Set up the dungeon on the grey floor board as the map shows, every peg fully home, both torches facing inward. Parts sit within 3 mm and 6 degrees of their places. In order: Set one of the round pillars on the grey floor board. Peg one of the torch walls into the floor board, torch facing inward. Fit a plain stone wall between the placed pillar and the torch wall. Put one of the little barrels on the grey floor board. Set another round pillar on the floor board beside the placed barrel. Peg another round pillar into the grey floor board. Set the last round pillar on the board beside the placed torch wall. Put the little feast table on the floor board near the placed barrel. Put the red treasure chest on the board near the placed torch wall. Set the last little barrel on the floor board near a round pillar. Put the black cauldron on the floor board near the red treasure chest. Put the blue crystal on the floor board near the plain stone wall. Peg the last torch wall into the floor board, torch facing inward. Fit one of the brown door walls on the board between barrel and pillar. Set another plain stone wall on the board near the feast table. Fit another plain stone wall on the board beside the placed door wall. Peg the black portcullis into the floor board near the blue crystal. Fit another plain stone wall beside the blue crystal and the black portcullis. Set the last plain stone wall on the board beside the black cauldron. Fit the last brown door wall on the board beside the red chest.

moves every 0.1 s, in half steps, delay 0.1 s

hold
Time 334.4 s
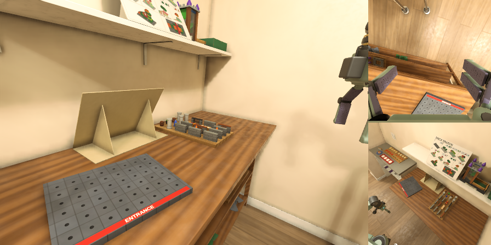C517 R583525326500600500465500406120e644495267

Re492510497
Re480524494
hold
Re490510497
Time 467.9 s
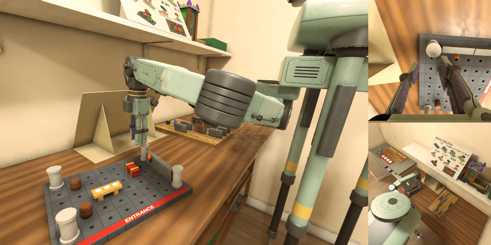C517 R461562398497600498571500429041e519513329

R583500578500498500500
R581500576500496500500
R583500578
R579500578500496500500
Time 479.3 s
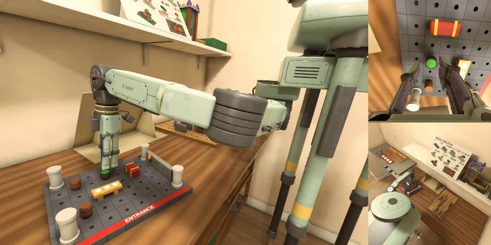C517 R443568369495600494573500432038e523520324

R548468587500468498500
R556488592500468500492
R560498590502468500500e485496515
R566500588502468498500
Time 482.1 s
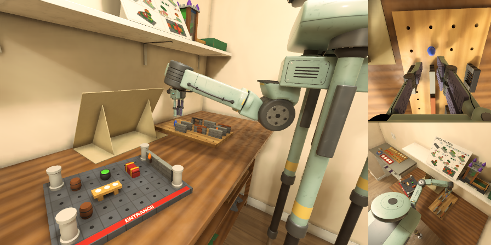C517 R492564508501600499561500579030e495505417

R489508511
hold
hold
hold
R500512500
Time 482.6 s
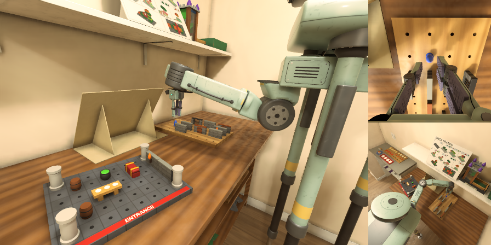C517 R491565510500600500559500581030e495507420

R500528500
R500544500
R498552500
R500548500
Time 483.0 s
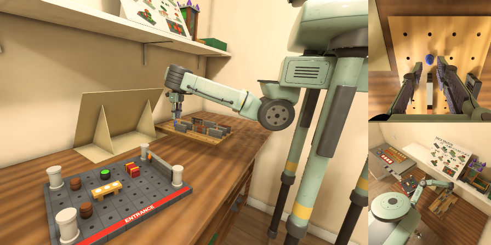C517 R491571510500600500559500581030e495509420

R500538500
R500522500
R500512498
R500506500
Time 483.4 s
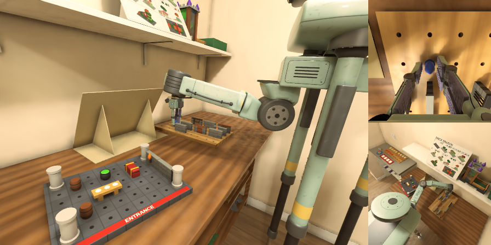C517 R490579510500600500559500581030e494513420

R500502500
hold
R500500500500500500470
hold
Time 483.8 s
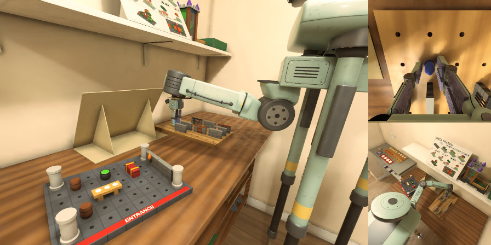C517 R491580510500600500559500581030e494513420

hold
hold
hold
hold
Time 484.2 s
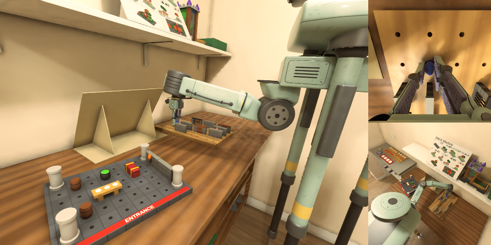C517 R491580510500600500559500581018e494513420

hold
hold
hold
hold
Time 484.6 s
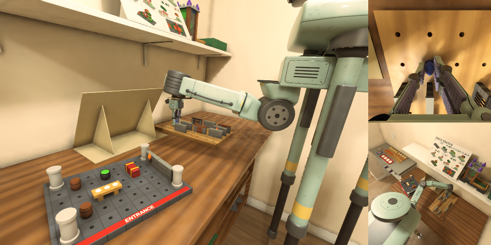C517 R491580510500600500559500581017e494513420

R500486500
R500470500
R504446496
R513428491500502500500
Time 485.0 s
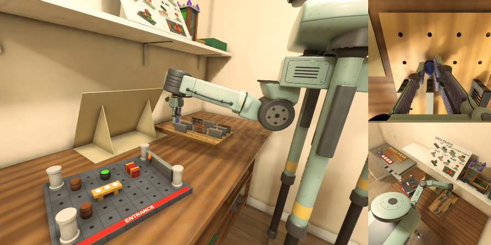C517 R491576510500600500559500581017e494512420

R520416476500504500500
R526416456
R528430434498504500500
R526446414498504500500
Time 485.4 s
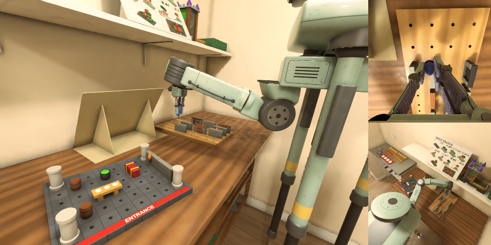C517 R495558503499600501561500579017e495503414

R519468401498504498500
R514482397498504498500
R508490392498504498500
R504494390498504498500e508506392
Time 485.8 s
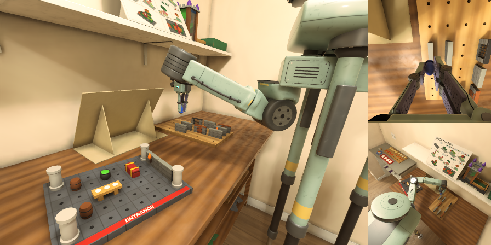C517 R499551481499600501563500577017e495496394

R498498391498504498500
R494500389498504500500
R490502391498504500500
R488504390498504498500
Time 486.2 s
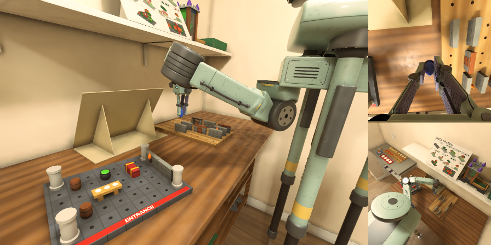C517 R498550458499600500566500575017e498498370

R486504394498504498500
R484506394500506500500
R482506394
R480506394498504498500
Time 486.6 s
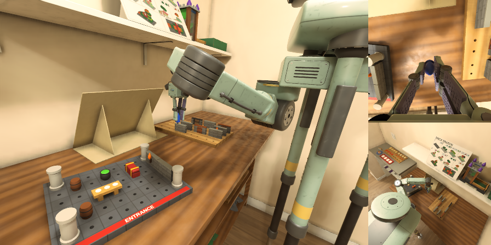C517 R495551434499600501568500573017e507502348

R480508394498504498500
R478510393498504500500e567518426
R478510393498504500500e577502433
R478508395498504500500e574510439
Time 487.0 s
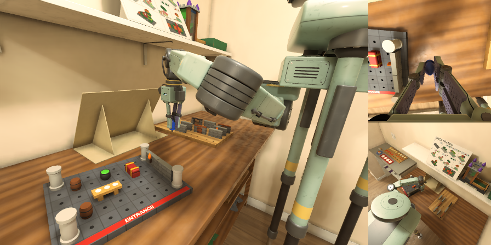C517 R490553411500600501570500571017e520508330

R476508395498504500500e573504448
R475510397498504500500e574492457
R474510395500504502500e570504462
R473510397500504502500
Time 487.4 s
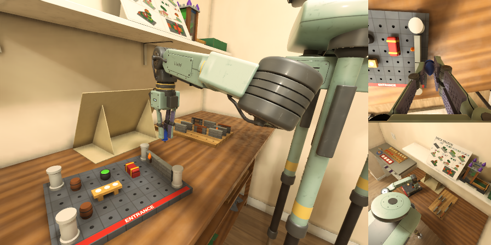C517 R485555388500600500573500569017e536509318

R475512397498504500500e555506475
R475514399498504500500e554486483
R480514414
R484514430498502500500
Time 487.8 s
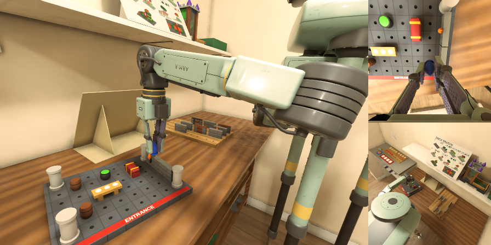C517 R479558366500600501575499567017e549510312

R488514453
R494514473
R497508490500502502500
hold
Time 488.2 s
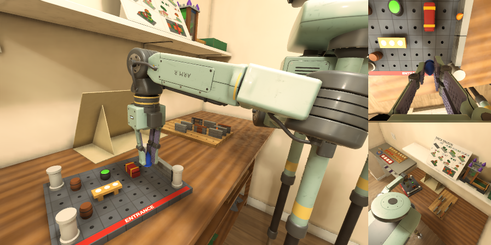C517 R477561356500600500575500566017e553512310

R500500502500500500500
hold
R500502500
R500516500
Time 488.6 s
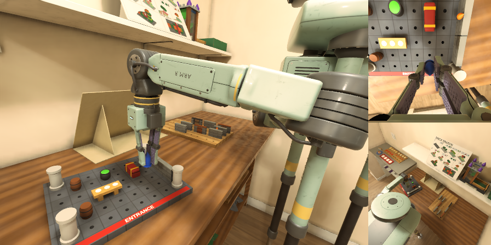C517 R477561356500600500576500566017e553513310

R500532500
R500550500
R500560500
R500556500
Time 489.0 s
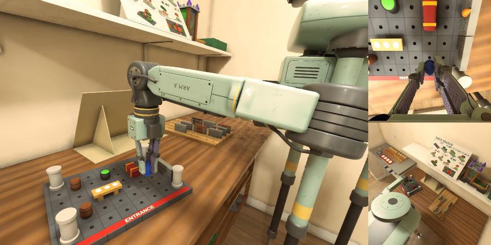C517 R477569356500600500576500565017e553516309

R500542500
R500530500
R500524500
R500516500
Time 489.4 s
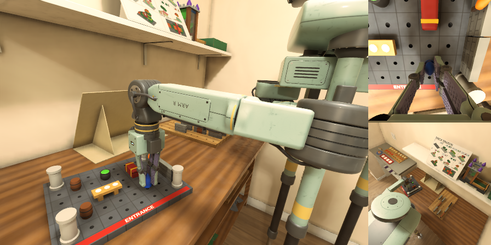C517 R477578356500600500576500566017e553521308

R500514502
R500508502
hold
hold
R500502500500500500510
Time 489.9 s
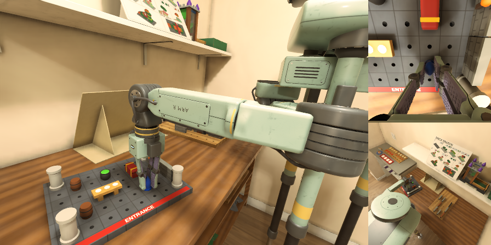C517 R477580356500600500576500566017e553522308

hold
hold
hold
R500500500
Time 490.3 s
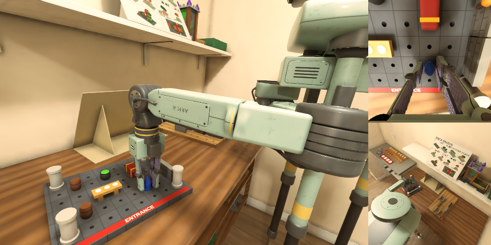C517 R477580356500600500576500566027e553522308

hold
R500492500
R500480500
R500460502
R502440504
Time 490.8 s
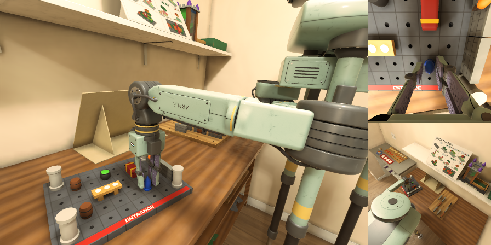C517 R477577356500600500576500566027e553521308

R512432521500498500500
R527440551500496500500
R539458574500496500500
R546480585500494500500
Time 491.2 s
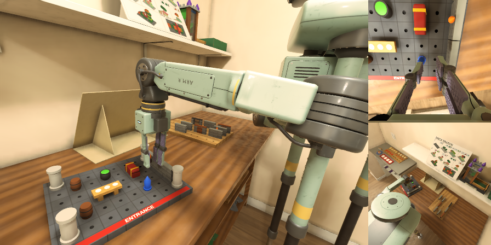C517 R481564364499600500574501567027e553514310

R548494589502494498500
R548498591502496498500
R548500593502496500500
R548500591500494500500
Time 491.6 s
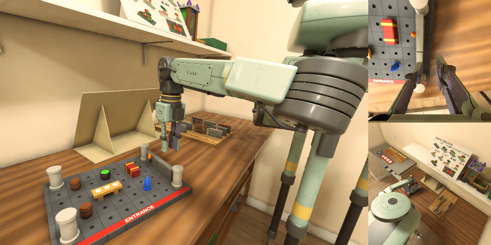C517 R492562384499600500572501570027e548508312

R550502591
R550502593502496498500
R548500591502494498500
R548500593502494498500e428492546
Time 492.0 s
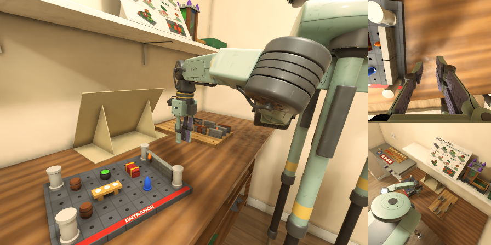C517 R503562403500600499569501572027e539502319

R548500591502496500500e417510553
R550502593502496500500e418498563
R550500593502496498500e417502575
R548500589502496498500e420504583
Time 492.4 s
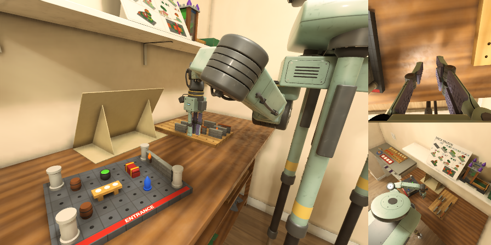C517 R514562423499600499566501575027e521500332

R548500591502494500500e417512597
R548500591500494500500e428500604
R548500593500496498500e435502613
R548500593502496498500e445506617
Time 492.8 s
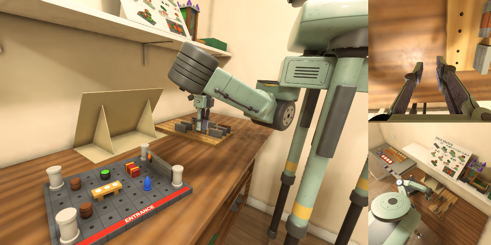C517 R525562444500600499563501577027e504500353

R548502589502494500500e457502617
R548504589502494500500e463516621
R544504584502496500500e473516614
R536508570
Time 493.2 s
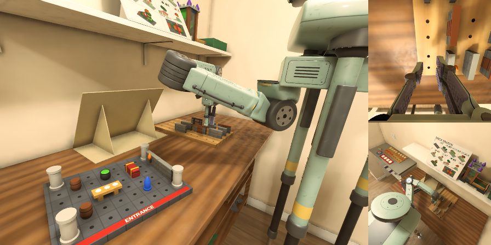C517 R536563463500600499560501580027e494501381

R527510551502498500500
R517512532
R508508517
R503504506
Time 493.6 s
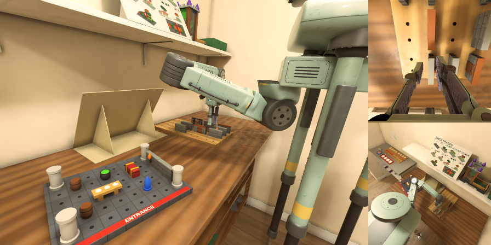C517 R541565473499600500559501581027e493501396

hold
hold
hold
R498512498
R500526498
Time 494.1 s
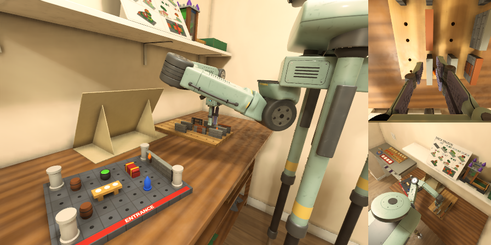C517 R541565474500600500559500581027e493501397

R500536500
R500538500
R500528500
R500514500
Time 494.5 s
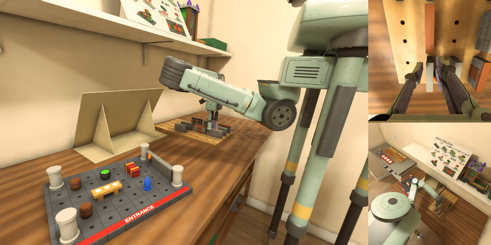C517 R541572473500600500559500581027e492504398

R500506500
hold
hold
R500500500500500500473
hold
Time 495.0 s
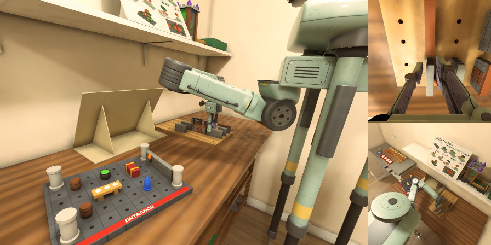C517 R541574473500600500559500581027e492505398

hold
hold
hold
hold
